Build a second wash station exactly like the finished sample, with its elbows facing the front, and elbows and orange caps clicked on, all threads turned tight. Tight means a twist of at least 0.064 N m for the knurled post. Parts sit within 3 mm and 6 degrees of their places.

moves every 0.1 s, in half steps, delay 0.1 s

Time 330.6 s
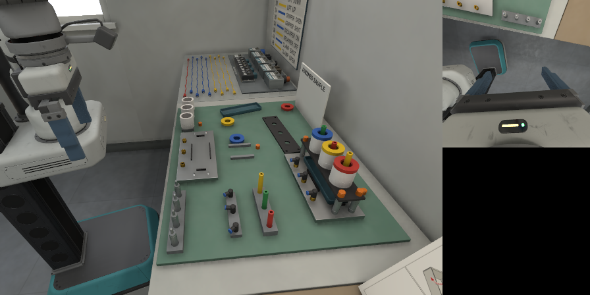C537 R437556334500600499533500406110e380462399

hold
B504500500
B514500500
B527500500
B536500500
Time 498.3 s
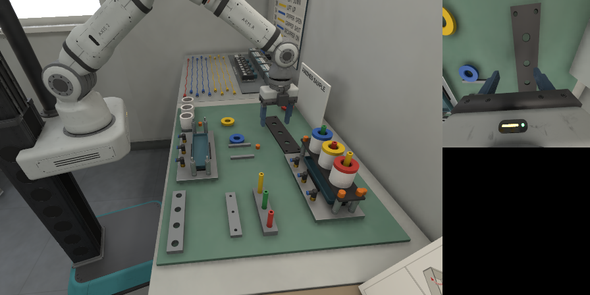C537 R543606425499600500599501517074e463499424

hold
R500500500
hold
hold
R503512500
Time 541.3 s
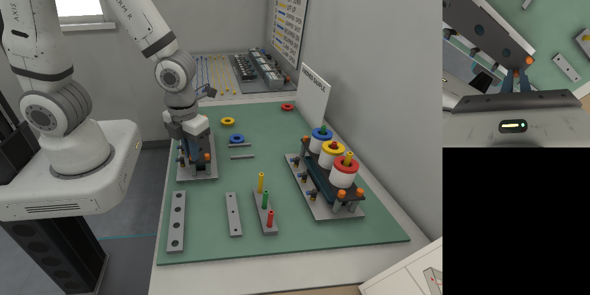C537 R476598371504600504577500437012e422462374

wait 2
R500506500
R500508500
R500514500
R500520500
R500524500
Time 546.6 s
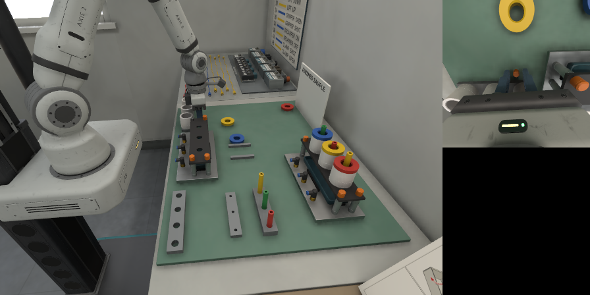C537 R475616444500600500514500401027e441476413

hold
R500500500500500500472
hold
hold
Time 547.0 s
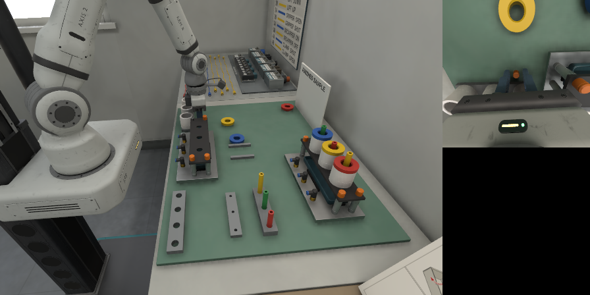C537 R475617444500600500514500401027e441476413

hold
hold
hold
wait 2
R499476498
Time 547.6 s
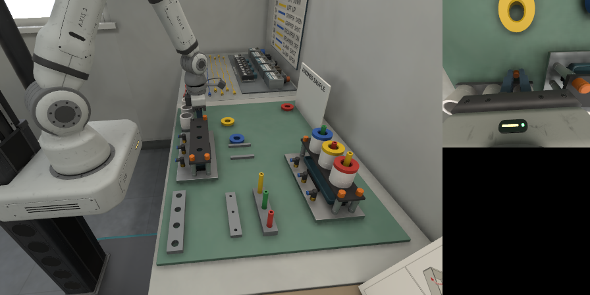C537 R475616444500600500514500401013e441476413

R498448494
R496418478
R492406458
R490418432
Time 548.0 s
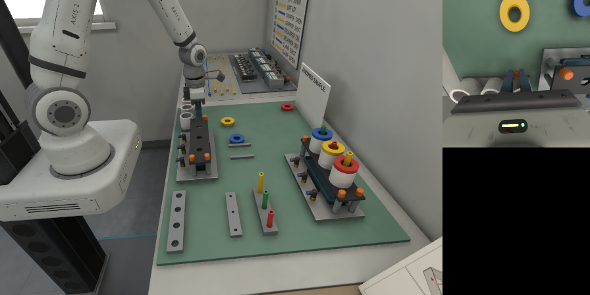C537 R474607443501600500514500401013e436471407

R486444411
R490472422
R492488445
R496496472
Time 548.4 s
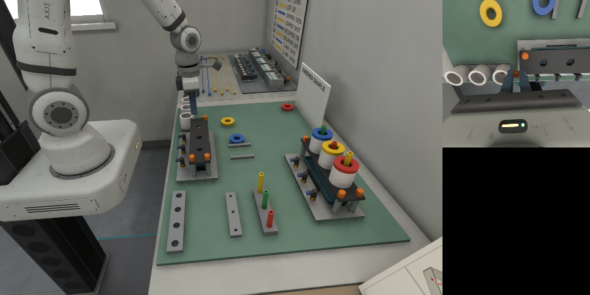C537 R472595428501600501514501401013e424464393

hold
hold
hold
hold
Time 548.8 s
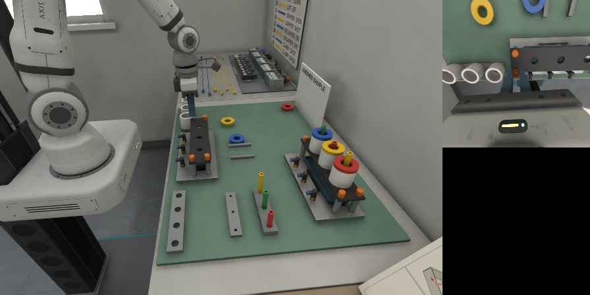C537 R472594424501600500514500401013e423463391

hold
hold
R501508502
R501514502
R501514502
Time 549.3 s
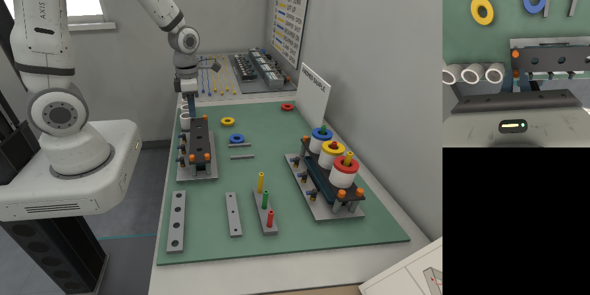C537 R472595424500600500514500401013e423463391

R500512500
R499510498
R500510500
R500510500
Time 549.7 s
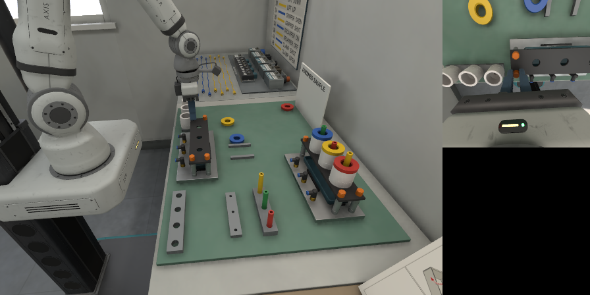C537 R472598424500600500514500401013e425464393

R500510500
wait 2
R500508500
R500510500
R500516500
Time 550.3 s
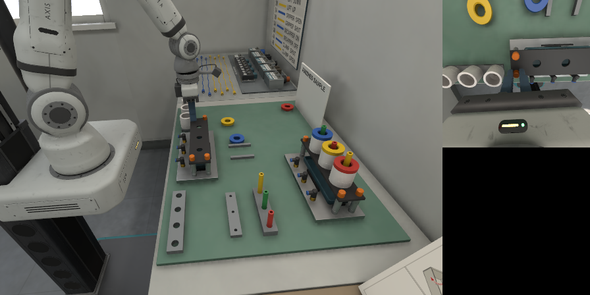C537 R472599424501600500514500401013e426464393

R500522500
R502526499
R502530499
R502532499
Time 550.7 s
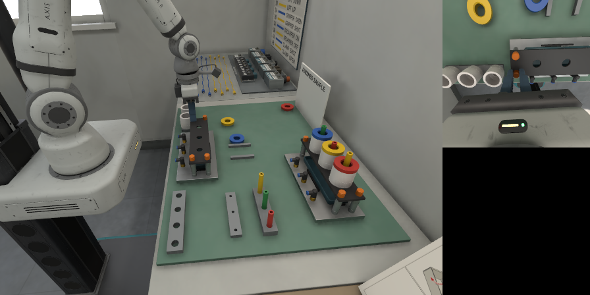C537 R472599424501600500514500401013e427464394

R502530499
R502522499
R502514499
R500508500
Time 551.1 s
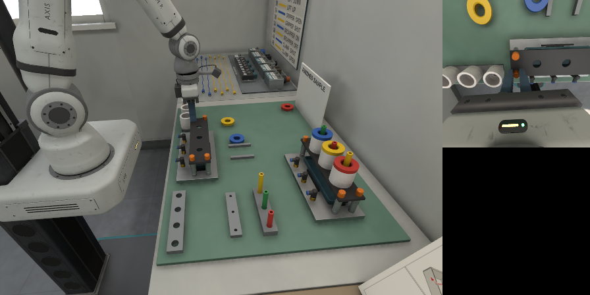C537 R472599424501600500514500401013e427465394

R500502500
hold
hold
R502500499501500502510
R502500499501500502508
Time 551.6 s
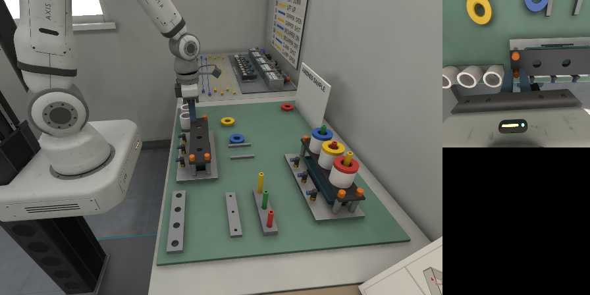C537 R472599424501600500514500401013e426465393

hold
hold
R498498501
R498484504
